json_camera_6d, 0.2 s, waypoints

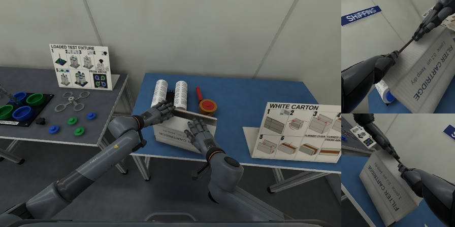R 115 133 631, -6 32 95, -20 -93 30, 27, tips 58 103 74, 33 140 100, 6 154 101, -22 143 99. L -49 44 706, 28 33 90, -61 78 -10, 27, tips 58 -103 74, 33 -142 98, 6 -150 106, -22 -144 97. Base. Head 0 52. Camera 1518, 0 -62 -78
{"right": {"position": [0.115, 0.133, 0.631], "rotation": [-0.979, 0.169, -0.115, -0.196, -0.934, 0.299], "gripper": 0.027, "thumb": [0.058, 0.103, 0.074], "index": [0.033, 0.140, 0.100], "middle": [0.006, 0.154, 0.101], "ring": [-0.022, 0.143, 0.099]}, "left": {"position": [-0.049, 0.044, 0.706], "rotation": [0.739, 0.529, -0.418, -0.615, 0.783, -0.096], "gripper": 0.027, "thumb": [0.058, -0.103, 0.074], "index": [0.033, -0.142, 0.098], "middle": [0.006, -0.150, 0.106], "ring": [-0.022, -0.144, 0.097]}, "base": [0.000, 0.000, 0.000], "head": [0.001, 0.902]}

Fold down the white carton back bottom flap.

{"right": {"position": [0.120, 0.137, 0.660], "rotation": [-0.980, 0.161, -0.115, -0.187, -0.941, 0.280], "gripper": 0.026, "thumb": [0.058, 0.103, 0.074], "index": [0.033, 0.143, 0.096], "middle": [0.006, 0.152, 0.102], "ring": [-0.022, 0.145, 0.096]}, "left": {"position": [-0.054, 0.075, 0.713], "rotation": [0.732, 0.510, -0.452, -0.618, 0.776, -0.127], "gripper": 0.027, "thumb": [0.058, -0.103, 0.074], "index": [0.033, -0.143, 0.095], "middle": [0.006, -0.153, 0.100], "ring": [-0.022, -0.145, 0.097]}, "base": [0.000, 0.000, 0.000], "head": [0.001, 0.904]}
